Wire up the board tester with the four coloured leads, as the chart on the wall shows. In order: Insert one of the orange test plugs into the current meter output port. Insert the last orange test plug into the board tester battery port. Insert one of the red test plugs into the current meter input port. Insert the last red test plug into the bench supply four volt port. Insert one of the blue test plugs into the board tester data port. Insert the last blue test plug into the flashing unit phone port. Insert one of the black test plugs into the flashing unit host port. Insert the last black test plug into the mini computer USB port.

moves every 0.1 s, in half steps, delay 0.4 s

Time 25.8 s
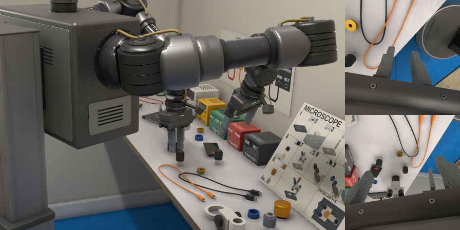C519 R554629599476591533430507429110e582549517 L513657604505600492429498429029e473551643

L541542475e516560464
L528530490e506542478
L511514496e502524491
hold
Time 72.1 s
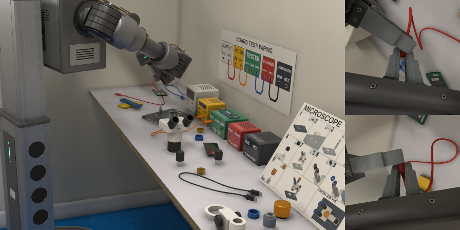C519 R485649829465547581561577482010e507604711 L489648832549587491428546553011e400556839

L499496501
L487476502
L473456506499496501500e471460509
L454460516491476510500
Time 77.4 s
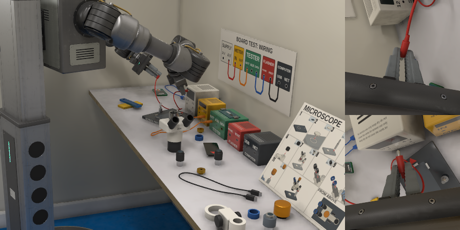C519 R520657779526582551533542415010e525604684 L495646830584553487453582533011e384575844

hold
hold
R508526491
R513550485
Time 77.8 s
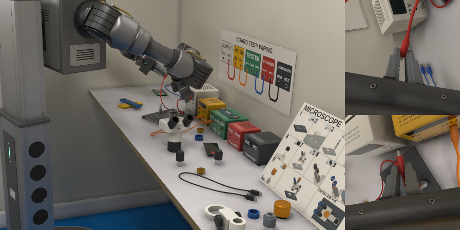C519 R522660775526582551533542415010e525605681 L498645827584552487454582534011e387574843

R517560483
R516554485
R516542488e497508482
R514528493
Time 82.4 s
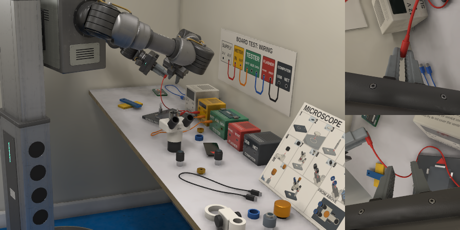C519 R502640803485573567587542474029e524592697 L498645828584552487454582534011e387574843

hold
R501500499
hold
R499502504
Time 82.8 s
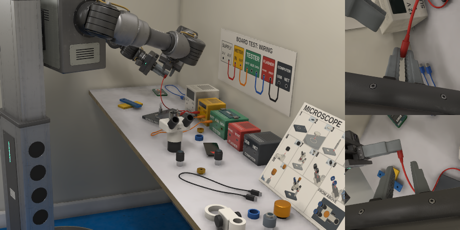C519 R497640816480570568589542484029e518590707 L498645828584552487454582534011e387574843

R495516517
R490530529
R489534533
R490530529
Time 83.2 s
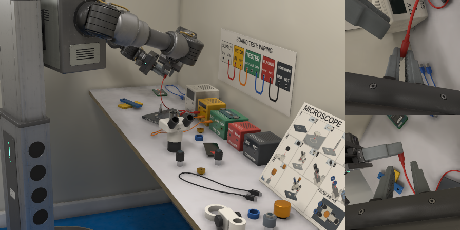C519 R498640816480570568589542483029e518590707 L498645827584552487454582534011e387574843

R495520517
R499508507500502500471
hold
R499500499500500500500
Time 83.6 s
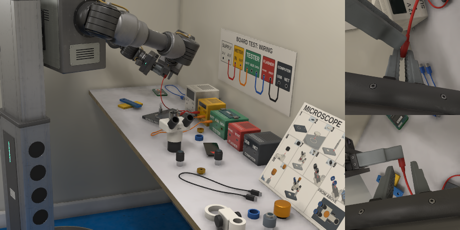C519 R496646822480570568589542483029e512592714 L498645828584552487454582534011e387574843

hold
hold
hold
L500500500500500500519
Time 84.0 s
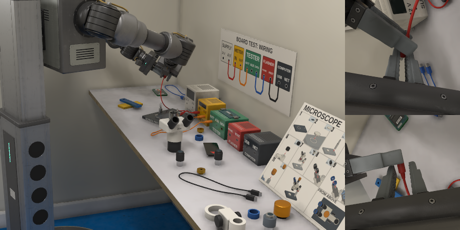C519 R495647824480570568589542483012e511592715 L498645828584552487454582534011e387574843

hold
hold
hold
L497496500
L476484503
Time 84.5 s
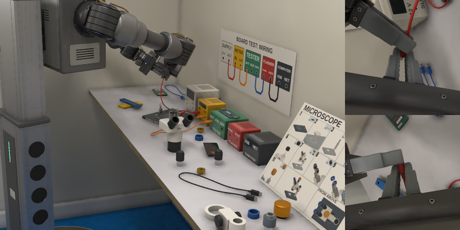C519 R495648824480570568589542483011e511592715 L498645828585552487455583534015e387574843

R501496499 L455472506
R497482495497508500500 L441462509507498498500
R498466487493518502500 L438458512514498496500
R511462467486538507500 L450462512517498496500
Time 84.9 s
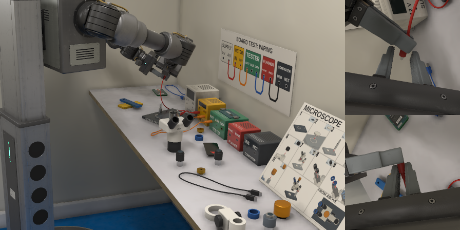C519 R495648824480570568589542483011e511592715 L496644828585552487454582534030e385573844

R525466447481558513500e523488480 L466472508518498497500
R538484432482568514500 L479480506515498498500
R548506428485570511500 L485484505511498499500
R553532424489568509500 L485486505510498498500
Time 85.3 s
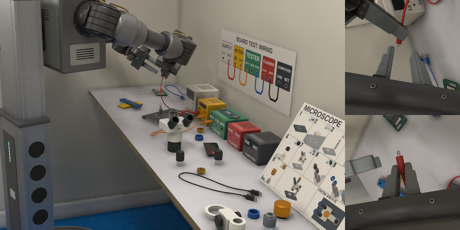C519 R496642820489574567585542467011e513591713 L484636830586551493456580540030e371568846

R555548426492564506500 L485486505510498498500
R548562436495548503500 L485486505508498499500
R538568448499528501500e496556459 L485484502507498501500
R523566467500512500500e495552461 L485486502
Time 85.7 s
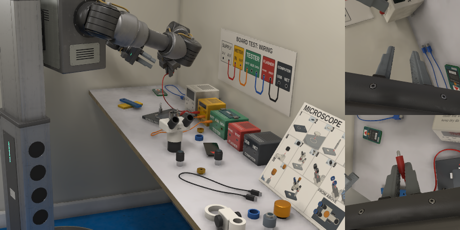C519 R504641807511580559558543431011e517594707 L480632831586550499456577546030e366566847

R510554482500504500500 L487488502501500499500
R502528494 L493492502
R501510499
R500502500
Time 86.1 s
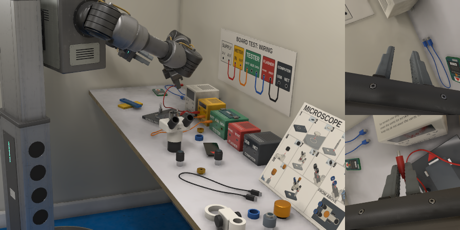C519 R514656794525582551533542416011e516605699 L476629832586550503455574550030e363564847

hold
hold
hold
hold
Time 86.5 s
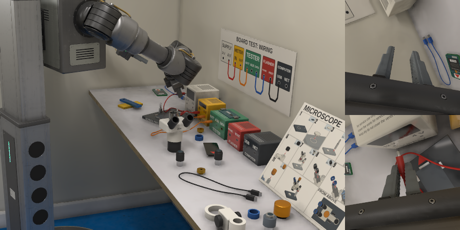C519 R514660793526582551533542415011e516607697 L475628833587550503456574550030e361563847

L500498500
hold
hold
hold
R507524493
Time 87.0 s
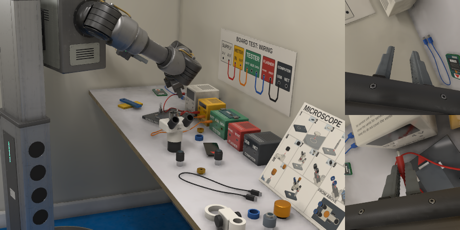C519 R514660793526582551533542415011e516607697 L476628833587550503456574550030e361563847

R515550486
R519560482
R520556483
R516544488
R514528493
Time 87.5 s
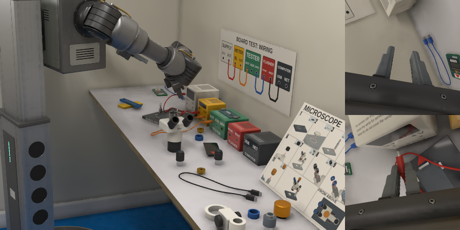C519 R516665792526582551533542415011e516609695 L475628833587549503456574550030e361563847

R513514498
R513506501
R513500503
R514500505e505488507
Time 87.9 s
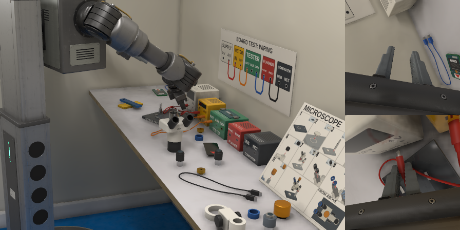C519 R520675790526582551533542415011e516612691 L476627833587550503456574550030e361563847

R516500506
R519498506
R516498506
hold
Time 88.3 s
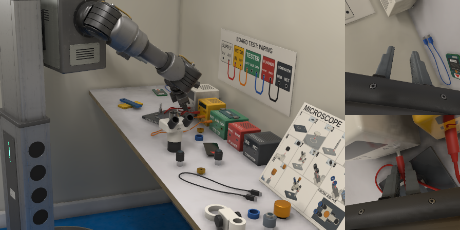C519 R522676790526582551533542415011e516611691 L476627833587550503456574550030e361563847

hold
R520500507
R526500510
hold
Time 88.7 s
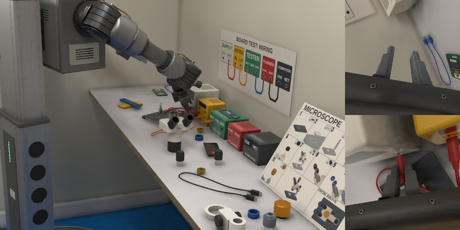C519 R523676791525583551533542415011e516610692 L475627833587549503456574550030e361563847

R520500507
hold
hold
R507500504
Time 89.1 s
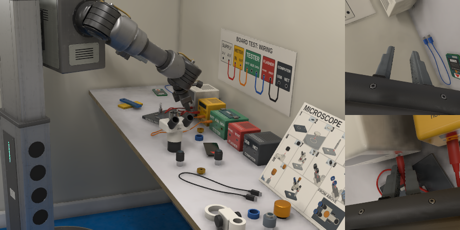C519 R525676791525583551533542416011e516610693 L475627832587549503456574550030e361563847

R499500499
R496500499
hold
hold
hold
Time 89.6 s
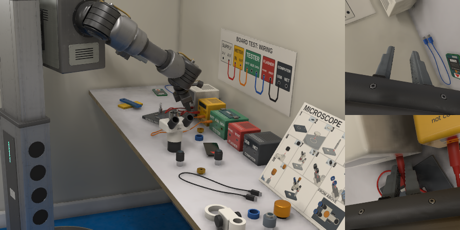C519 R525676791525582551533542415011e517610692 L476628833587550503456574550030e361563847

R500498500
R500498500499500501518
hold
R500500500
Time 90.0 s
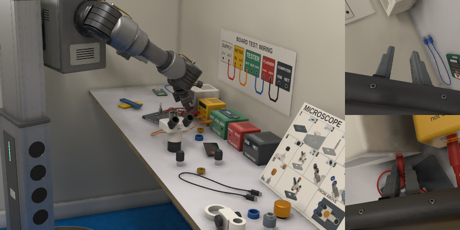C519 R525676791526582551533542415011e516610692 L476628833587550503456574550030e361563847

hold
hold
hold
R497496497
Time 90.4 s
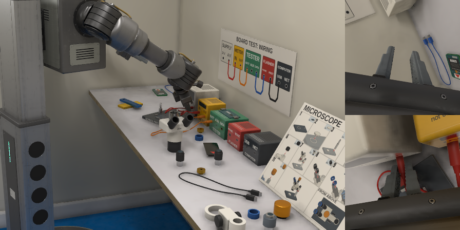C519 R525676791525583550533542415029e516610693 L476628833587550503456574550030e361563847

R482478481
R464458465503498500500
R460438464508494499500e526496456
R461422471518486500500
R460408476530476500500
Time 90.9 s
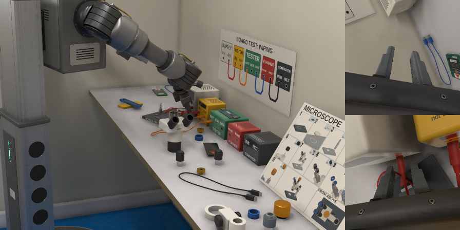C519 R524675791525583550533542415029e517611691 L476628833587550503456574550030e361563847

R455400476540466500500
R450398475547462499500
R450398475551462497500e513508392
R456402474545468497500
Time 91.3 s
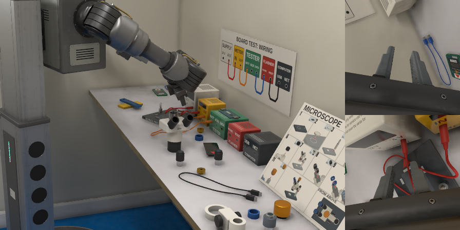C519 R515661784521577560539550422029e523610678 L476628833587549503456574550030e361563847

R460410476538476496500
R466426481525484498500
R474444485514492499500
R485468490
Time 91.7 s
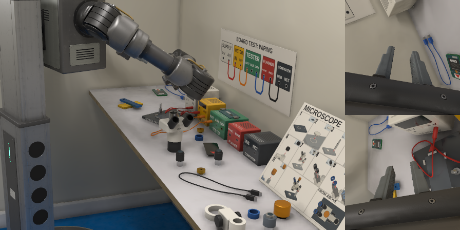C519 R504637777501550587557571459029e527611657 L476627833587549503456574550030e361563847

hold
hold
hold
B500500497
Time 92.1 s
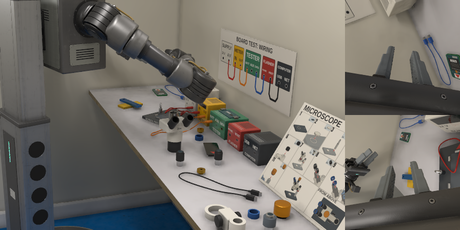C519 R499625774495538592561574472029e527610652 L476627833587549503456574550030e361563847

B500500487
B500500473
R503500497 L503500497 B500500459
L504500496 B500500448
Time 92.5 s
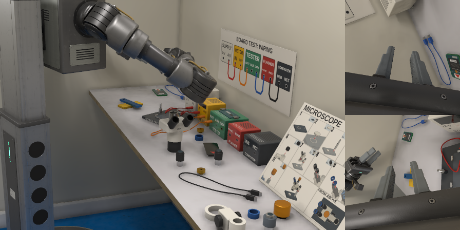C519 R499625773496538592560575472029e527610651 L476628832587549503456574550030e362563847

L504500496 B500500438
B500500431
R500498497 B500500428
B500500426
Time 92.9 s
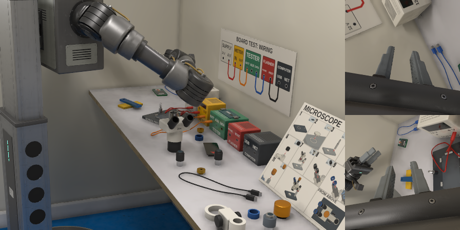C519 R508625761506538592557575465029e522610636 L492628822587549493462574555030e380563849

B500500429
B500500434
B500500441
R499500501 B500500450
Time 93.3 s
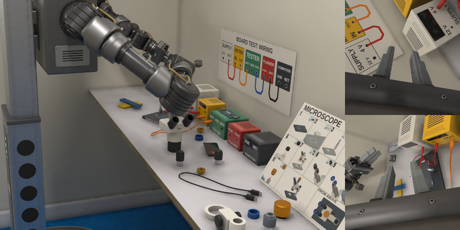C519 R520625734526538589548575454029e506610609 L518628797583550474475574562030e415564848

B500500462
R499500504 B500500476
L497498503 B500500490
R499500504 L498500506
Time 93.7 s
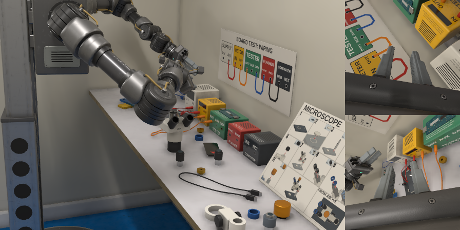C519 R526625707543538582538575445029e489610589 L536628770576550459487574566030e443564841

hold
hold
hold
hold
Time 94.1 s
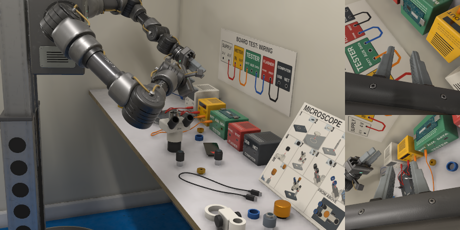C519 R526625704545538581536575444029e485610585 L538628766575550456489574566030e449563839

hold
R499498501e504502501 L499498501e499502501
Re508504499 Le497506503
R500498500e514506499 L500498500e495510503
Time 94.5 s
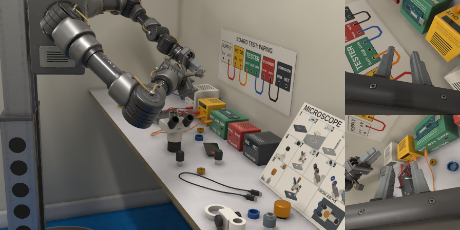C519 R526625704545538581536575444029e485610585 L538628766575550456489574566030e449564839

R501498499e517508499 Le495512503
Re518510500 Le495514503
Re520510502 Le495514503
Re520508502 Le495514503
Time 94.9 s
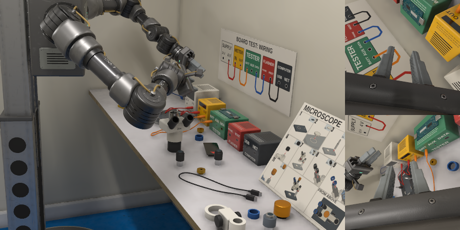C519 R526625704545538581536575444029e487611585 L538628766575549456489574566030e448565840

R500500500e517508502 L500500500e495516503
Re514506502 Le496514502
R500500500e513504501 Le496510502
Re510504501 L500500500e497508500
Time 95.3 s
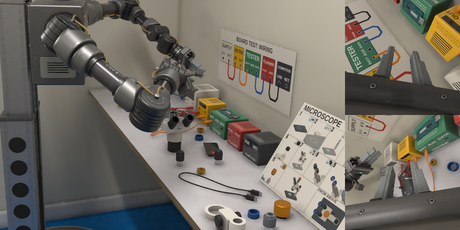C519 R526625704545538581536575444029e491613586 L538627766575549456489574566030e447568840

hold
hold
hold
hold
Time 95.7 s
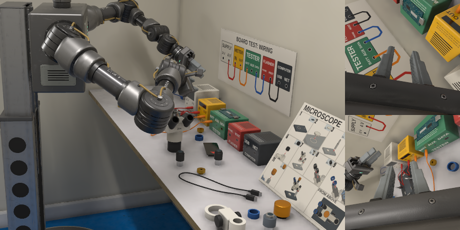C519 R526625704545538581536575444029e493615586 L538628766575550456489574566030e446570841

L496512523510504501500
L492522552520510502500
L486528579531516504500
L485532596540524506500
L483532607549532508500
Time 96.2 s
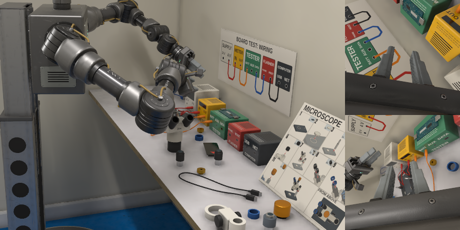C519 R526625704545538581536575444029e493615586 L538628766575550456490574567030e445570841

L481530612554538508500
L479526615557544511500
L480524613556548515500
L480524613554550518500e522482487
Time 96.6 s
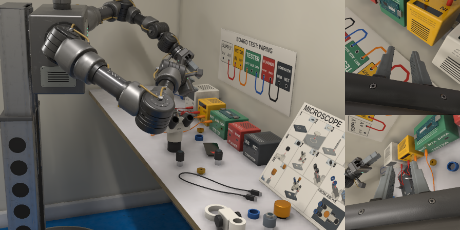C519 R526625704545538581536575444029e493615586 L535635787565565461501550587030e439568844

L480524610551554518500e532488482
L478528609547558520500e541492478
L480528608544560523500e558498468
L478536603541560526500e571506459
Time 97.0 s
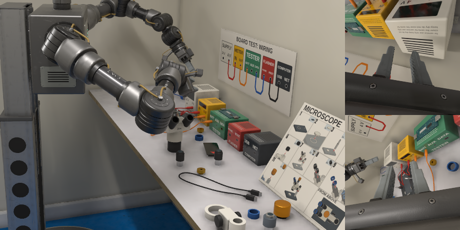C519 R526625704545538581536575444029e493615586 L531640809549582471527518595030e439563843

L479542602537562527500e578514451
L481558600530560529500e588528439
L482572593524554527500
L488582574517538517500
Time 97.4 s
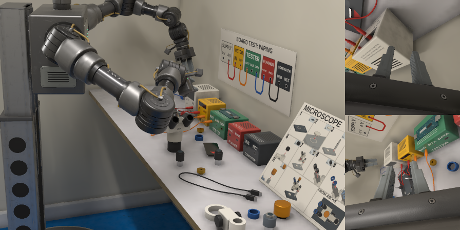C519 R526625704545538581536575444029e493615586 L526646833525595484564496577030e450562837

L493586553509520508500
L495580530504506504500
L499562513
L501536501
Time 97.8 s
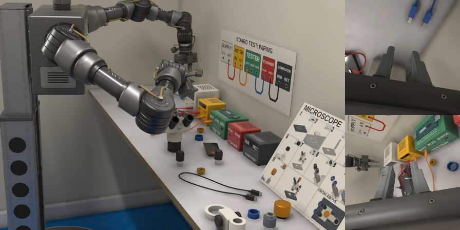C519 R527625704545538581536575444029e494615586 L521659853503600497590499544030e467571825

hold
R499500499 L500500500
hold
L500504500500500500495
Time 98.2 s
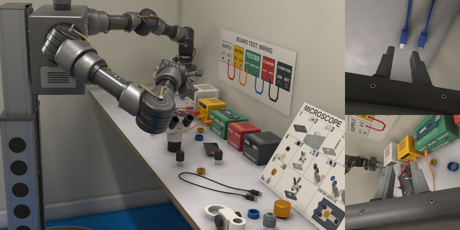C519 R526625704545538581536575444029e494615586 L520674859500600500592500539030e471584821

L499522501500496500500
L496540504500492500500
L497544503500494500500
L499538501
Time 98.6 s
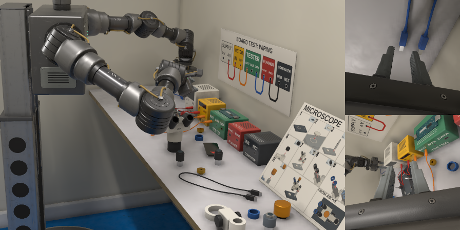C519 R526625704545538581536575444029e494615586 L520674859500600500592500539030e471584821

L500522500
L500510500
L499502499500500500476
hold
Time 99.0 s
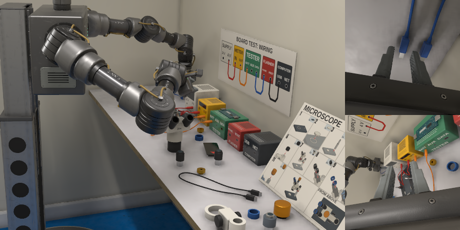C519 R526625704545538581536575444029e494615586 L520682859500600500590500543030e472592818

hold
L500496500
L500476500
R499496501500498500500 L499452499500496500500
